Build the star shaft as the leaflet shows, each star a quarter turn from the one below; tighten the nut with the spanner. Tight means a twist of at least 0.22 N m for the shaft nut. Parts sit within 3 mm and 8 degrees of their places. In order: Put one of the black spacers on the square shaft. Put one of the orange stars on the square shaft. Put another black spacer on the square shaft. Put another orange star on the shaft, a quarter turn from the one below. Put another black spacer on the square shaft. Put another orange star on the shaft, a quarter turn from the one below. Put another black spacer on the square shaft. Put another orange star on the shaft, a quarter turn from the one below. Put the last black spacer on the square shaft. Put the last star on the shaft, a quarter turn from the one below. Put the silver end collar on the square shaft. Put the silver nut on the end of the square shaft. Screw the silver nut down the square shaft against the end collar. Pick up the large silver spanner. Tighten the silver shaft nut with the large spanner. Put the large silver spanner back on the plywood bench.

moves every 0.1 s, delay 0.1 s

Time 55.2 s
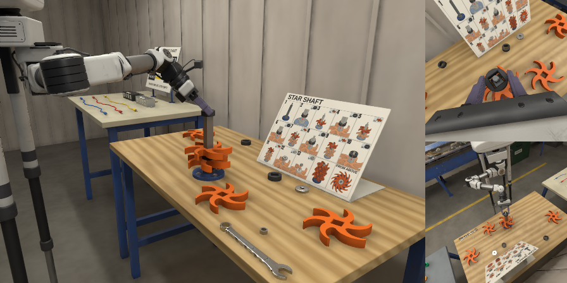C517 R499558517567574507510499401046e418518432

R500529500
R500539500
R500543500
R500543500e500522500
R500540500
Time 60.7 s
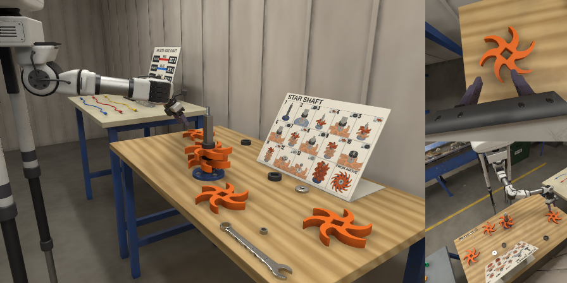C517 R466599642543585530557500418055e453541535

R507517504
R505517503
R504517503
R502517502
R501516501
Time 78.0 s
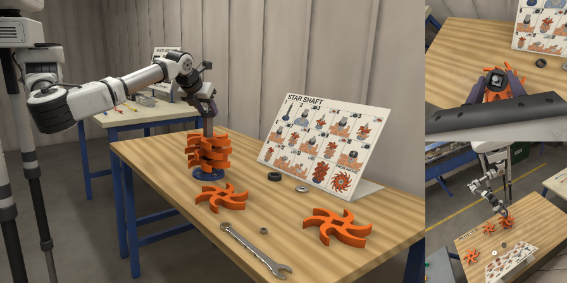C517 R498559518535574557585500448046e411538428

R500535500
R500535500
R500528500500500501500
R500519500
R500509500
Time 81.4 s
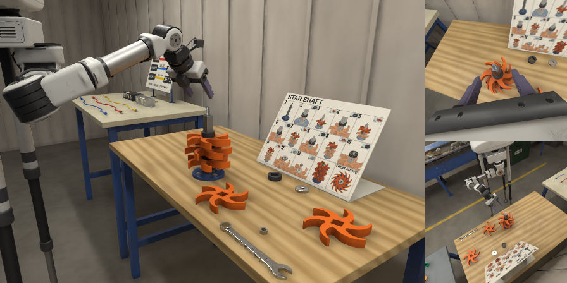C517 R493541504535574557585500448066e404530419

B501469500
B501464500
B500460500
B500458500
B501456500
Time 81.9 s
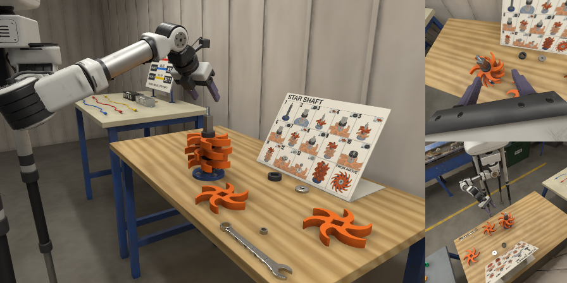C517 R498541489535574557585500448066e408530406

B501455500
B501455500
B501457500
B501460500
B501463500
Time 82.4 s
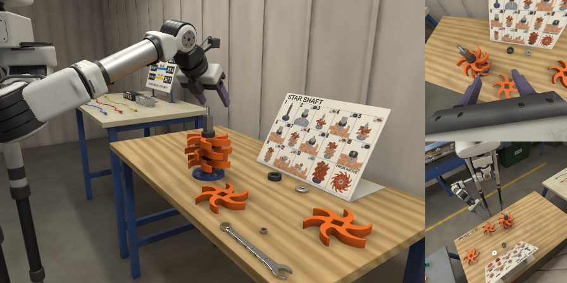C517 R504541467535574557585500448066e414530385

B500467500
B500473500
B500479500
B500485500
B500491500
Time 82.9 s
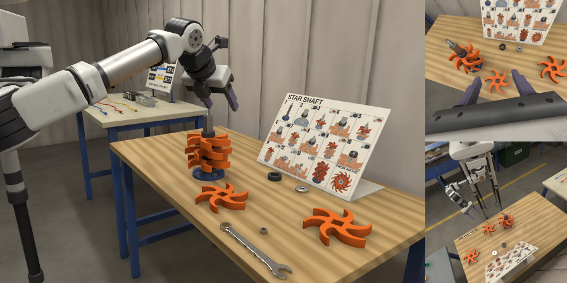C517 R508541453535574557585500448066e419530369

hold
hold
hold
R510510496499504501463
R521521491499509501500
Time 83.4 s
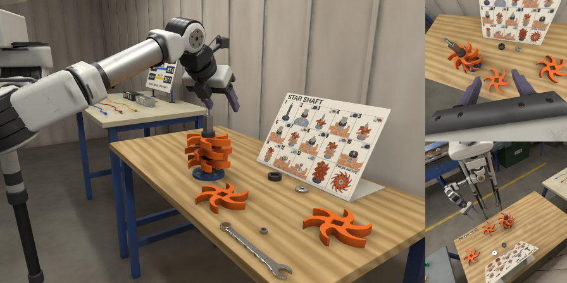C517 R508542453535574557585500447066e419530368

R533533487498513502500
R539539484497516502500
R543543483497518503500
R543543482497518503500
R543544482497518503500
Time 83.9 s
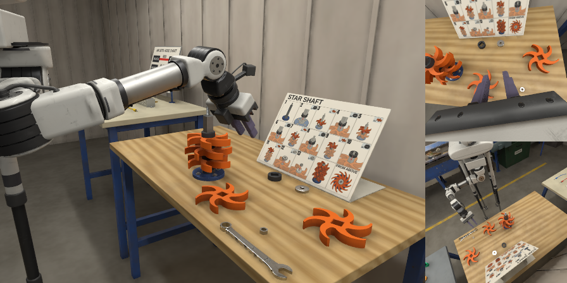C517 R528561445545578542567501426029e426532372

R543544482497518503500
R542544483497519503500
R542543482497519503500
R542543482498518503500
R541543483498518503500
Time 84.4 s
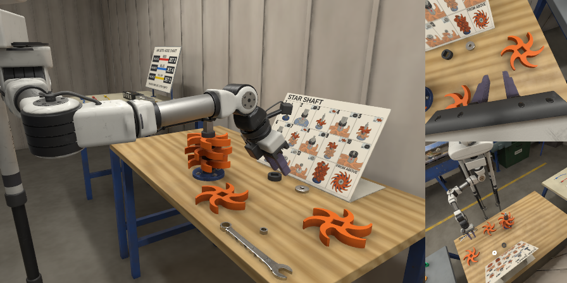C517 R547581436550583525544500410029e436535378

R535537486498516503500
R527528489499512502500
R515516493499507501500
hold
hold
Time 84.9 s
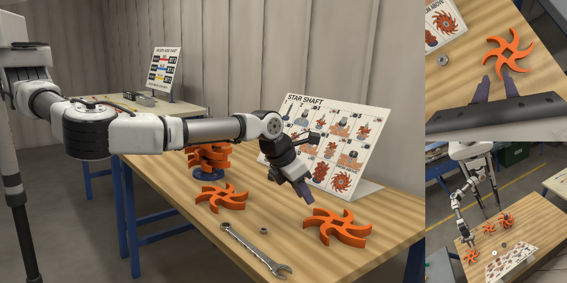C517 R560595431551585514526500403029e447539387

hold
hold
R505510501
R509520501
R511527502501501500500
R510526501
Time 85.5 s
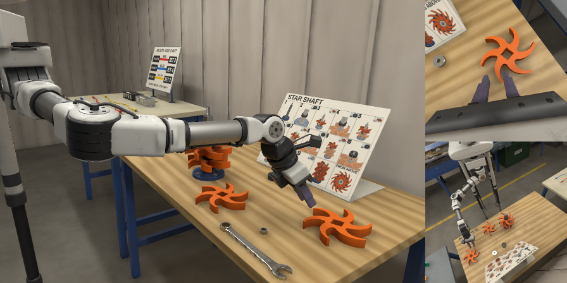C517 R562599431551585513526500403029e448541389

R507523502
R504520501
R502518501
R501515499
R500509500
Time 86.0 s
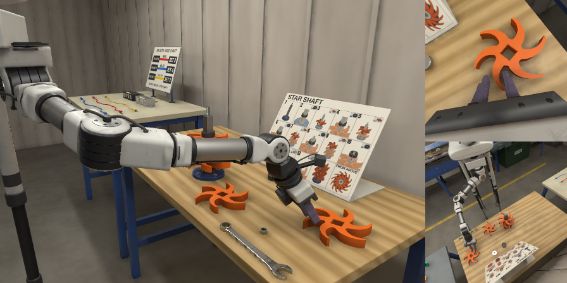C517 R565610432551585514525501403029e451547393

hold
hold
hold
R500500499500500500471
hold
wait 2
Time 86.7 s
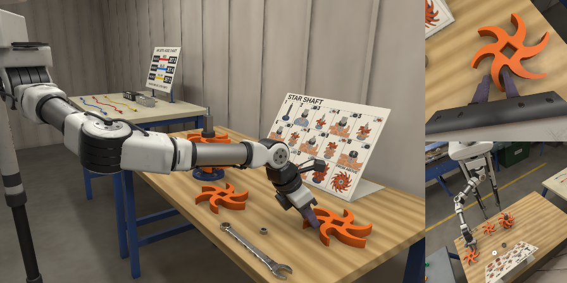C517 R565612431551585514525501403029e450548394

hold
hold
R499498500
R499487501499499500500
R497472503499498500500
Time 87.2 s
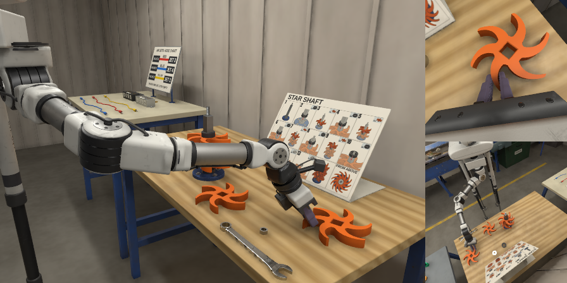C517 R565612431551585514525501403015e450548394

R492458509500496499500
R484453515500493499500
R477453523500489500500
R472455528500486500500
R469457531500485500500
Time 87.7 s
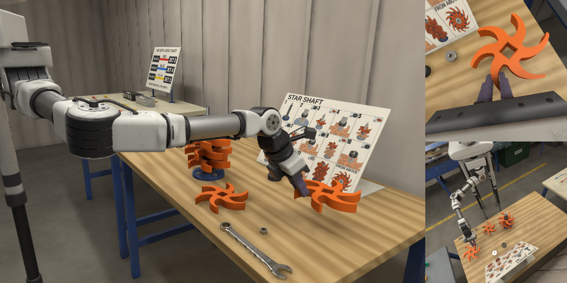C517 R556589440549585520538500408015e447537387

R468457532500485500500
R468457532500485500500
R468457532500485499500
R467457532501485499500
R467457532501485500500
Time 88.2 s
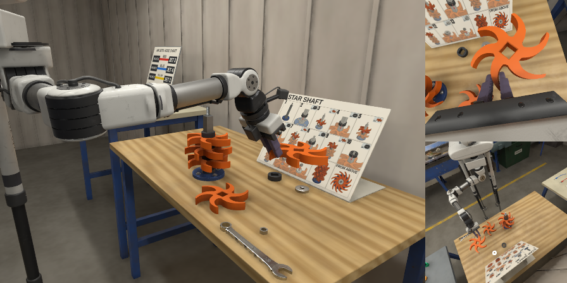C517 R542571454543585530558499419015e444529383

R467457532500485500500
R467458532500485500500
R466461533501484500500e503490503
R465466535501483500500
R463473537501483500500
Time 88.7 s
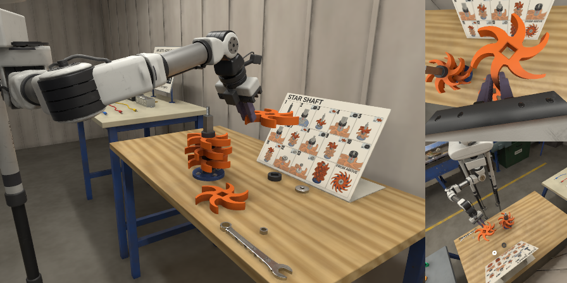C517 R525551470533585541577500437015e443521383

R462480537500483500500
R461486536500483500500
R461491536501482499500
R462497536501482500500
R463501535501483500500
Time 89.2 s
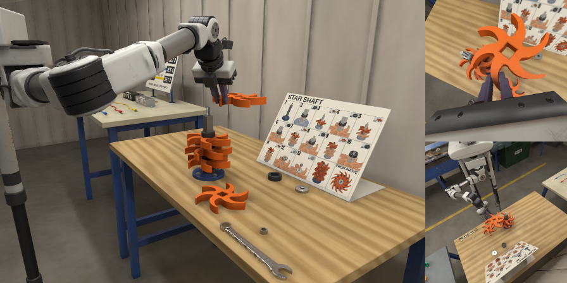C517 R506543488520585549593500462015e446519386

R462502535500484500500
R463503534500484500500
R469504529501486500500
R477506521501489500500
R487505511
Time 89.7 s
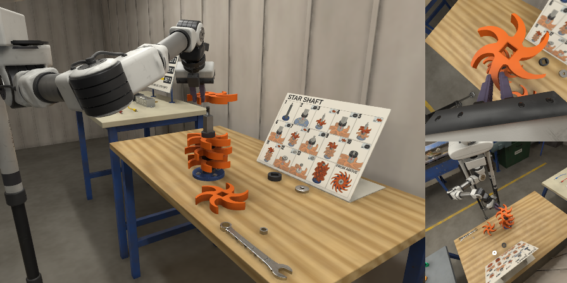C517 R489545504506585553599500488015e452520392

R494503504
R500501501
hold
R501500500
hold
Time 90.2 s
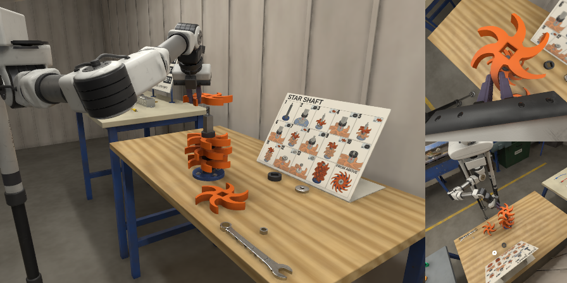C517 R487547506504585553600501491015e453521393

hold
R500499500501499499500
R500500500
R500505498
R500511497
R500519498
R500522500
